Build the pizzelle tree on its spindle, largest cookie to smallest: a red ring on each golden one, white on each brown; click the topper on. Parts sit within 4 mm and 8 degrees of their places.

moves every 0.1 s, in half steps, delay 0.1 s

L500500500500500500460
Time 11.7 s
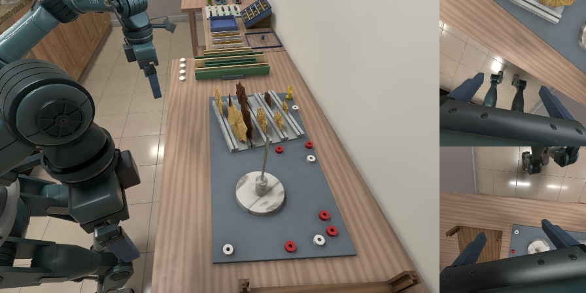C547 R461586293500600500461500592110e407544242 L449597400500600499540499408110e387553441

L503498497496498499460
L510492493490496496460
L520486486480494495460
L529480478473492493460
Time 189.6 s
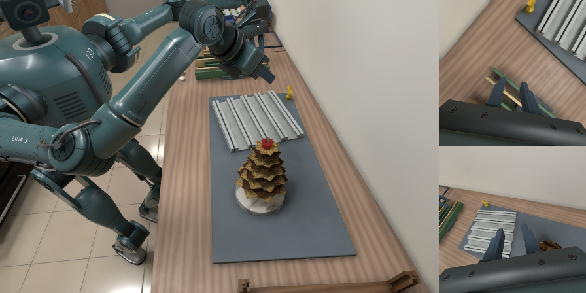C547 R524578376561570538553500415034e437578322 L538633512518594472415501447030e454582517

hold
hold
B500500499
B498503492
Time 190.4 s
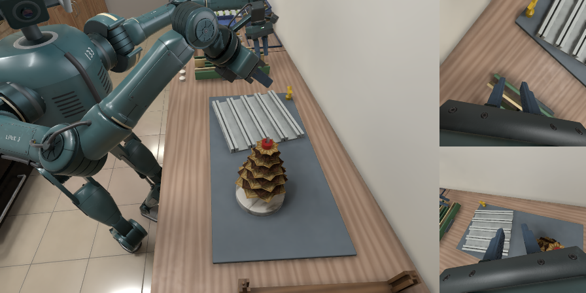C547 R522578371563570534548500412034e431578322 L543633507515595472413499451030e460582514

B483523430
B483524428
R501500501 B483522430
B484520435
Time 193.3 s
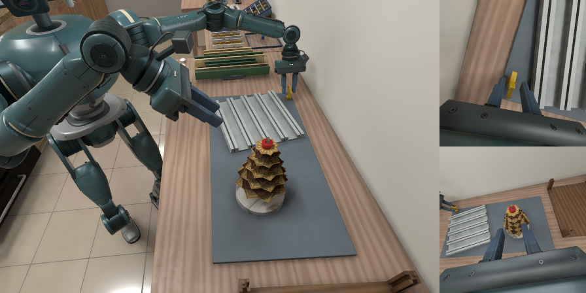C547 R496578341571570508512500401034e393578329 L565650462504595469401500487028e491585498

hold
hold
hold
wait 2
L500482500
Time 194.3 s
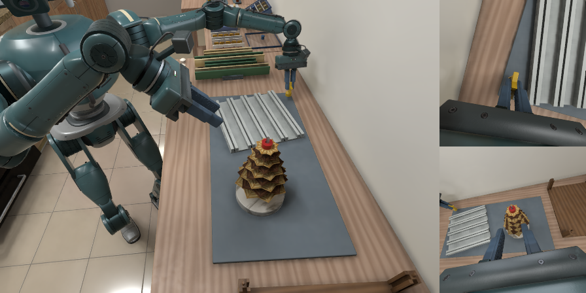C547 R496578341571570508512500401034e394578329 L564643460504595469401500486009e491584499

L472442417500482500500
L470448410500482500500
L470452407499482501500e508476480
L470454404499480501500
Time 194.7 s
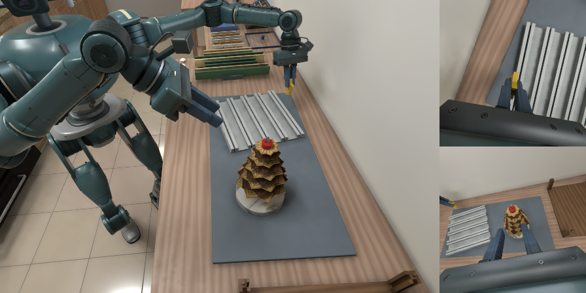C547 R496578341571570508512500401034e394578329 L559631444508595471403501474009e491582499

L470454404499480501500
L469456406499482501500
L469456406499484501500
L469456406500484500500
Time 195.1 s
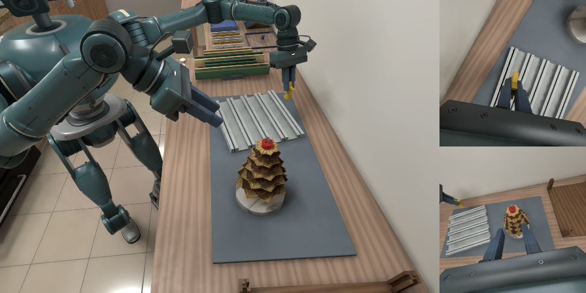C547 R496578341571570508512500401034e394578329 L553621424512595472408500461009e493577492

L469456406500486500500
L468456404499488501500e510462440
L468458407499490501500e508458435
L469456406500492500500
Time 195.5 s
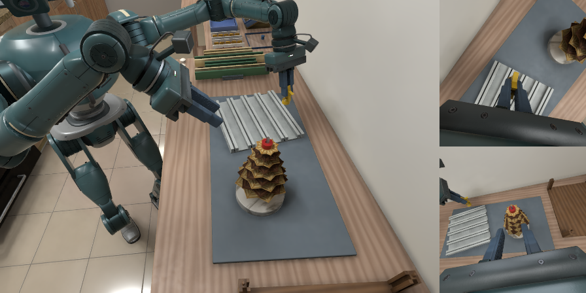C547 R496577341571570508512500401034e394578329 L547612404515595473412500452009e496570480

L469456406500492500500
L469458406
L468458407497496500500
L466458406e489468417
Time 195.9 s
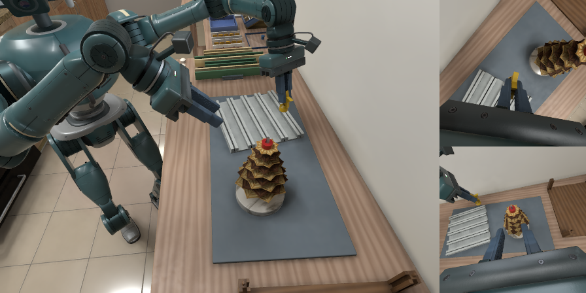C547 R496578341571570508512500401034e394578329 L540603384516595474415500447009e497562464

L468458404e482466410
L469458406
L469460406500500500500
L468464407
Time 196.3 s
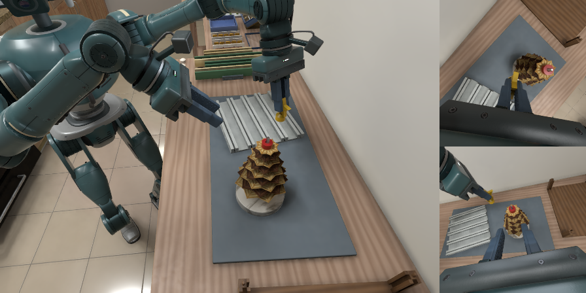C547 R496578341571570508512500401034e393578329 L533594364517595474416500446009e493556446

L471472413
L478486434
L485500458
L496506482
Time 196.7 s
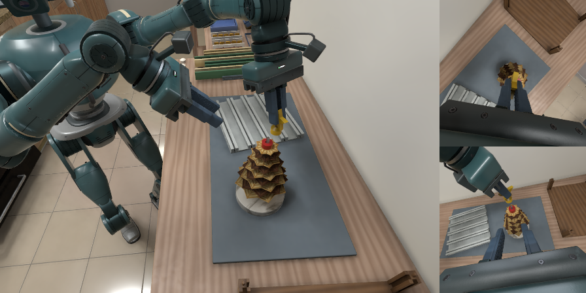C547 R496578341571570508512500401034e393578329 L527588346516595474416500446009e485555424

hold
L501500501500498500500
hold
hold
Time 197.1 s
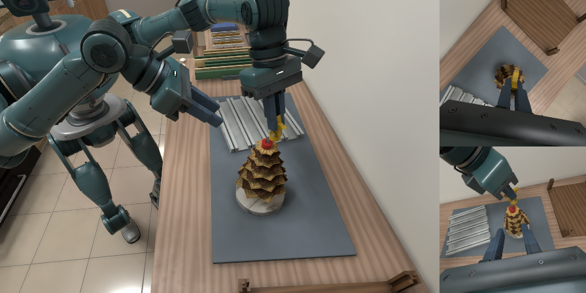C547 R496578341571570508512500401034e394578329 L527589344517595474416500446009e485556423

hold
L497500503
L493500504
L492500506
L490502507
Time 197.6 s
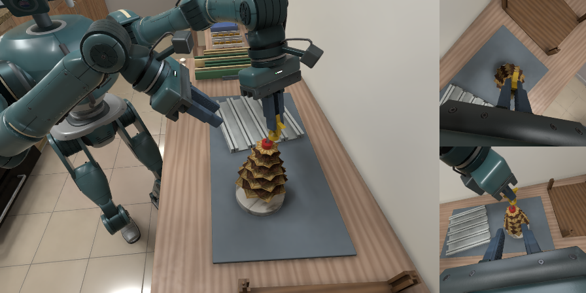C547 R496578341571570509512500401034e393578329 L526589345517595474416500445009e485555425

L492502509
L493502507
L496504504
L497508503
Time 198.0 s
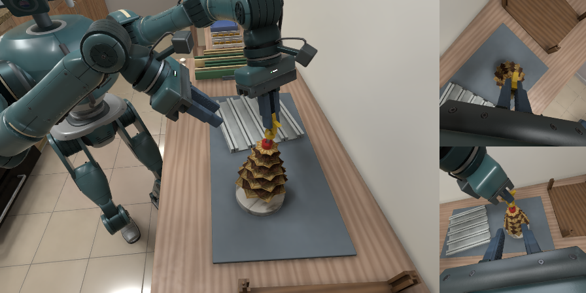C547 R496578341571570509512500401034e393578329 L524589346517595474416500445009e487555428

L499510501e500496506
L500510500
L499510499
L500510500
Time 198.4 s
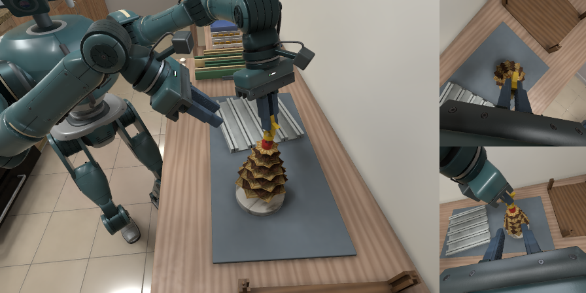C547 R496578341571570508512500401034e394578329 L524591347517595474416500445009e487555429

L500506500
hold
hold
hold
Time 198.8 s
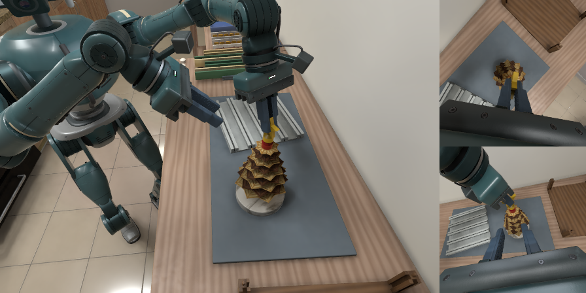C547 R496578341571570509512500401034e394578329 L524592347517595474416500445009e487555429

L500506500
L500512500
L500514500
L500512500
L500518500
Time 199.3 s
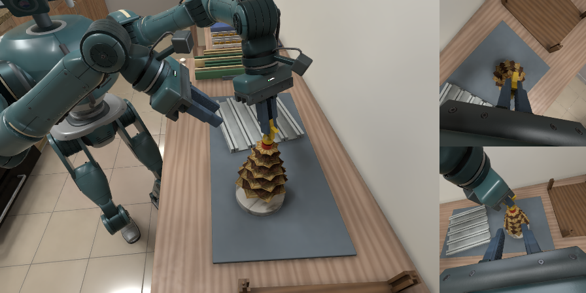C547 R496577341571570508512500401034e394578329 L524593347517595474416500445009e488556430

L501522499
hold
hold
L501520499
